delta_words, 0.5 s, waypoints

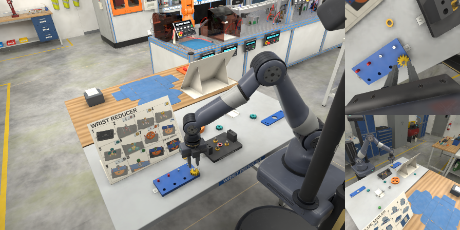R 34 757 721, 0 100 1, 96 -1 27, 26. Base. Camera 834, -4 56 83, 100 8 0

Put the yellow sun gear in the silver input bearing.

R right 3 down 33 near 3 tipaway 0
